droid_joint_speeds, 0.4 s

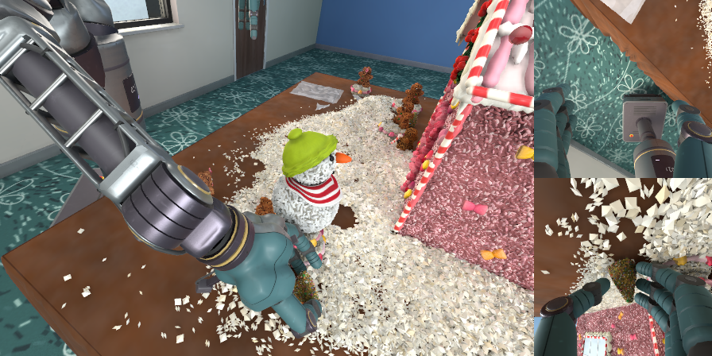R joints 72 68 39 37 -11 48 -160, 679 -950 817, 61 6 -79, -5 100 4, 52, tips 0 -41 232, 37 38 235, 0 39 234, -37 38 235. L joints -17 33 -25 91 -8 58 90, 715 266 1084, 0 0 -100, 0 -100 0, 202, tips 0 120 232, 37 -117 234, 0 -117 234, -37 -117 234. Torso joints 110. Camera 529 -1197 1307, 17 76 -62, 98 -17 6

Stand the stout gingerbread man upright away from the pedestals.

[0.04, -0.05, 0.01, 0.08, 0.01, -0.02, 0.00, 0.74, 0.000, 0.000, 0.000, 0.000, 0.000, 0.000, 0.000, 0.000, 0.000, 0.000, 0.000, 0.000, 0.00, 0.00, 0.00, 0.00, 0.00, 0.00, 0.00, 0.00, 0.000, 0.000, 0.000, 0.000, 0.000, 0.000, 0.000, 0.000, 0.000, 0.000, 0.000, 0.000, 0.000]
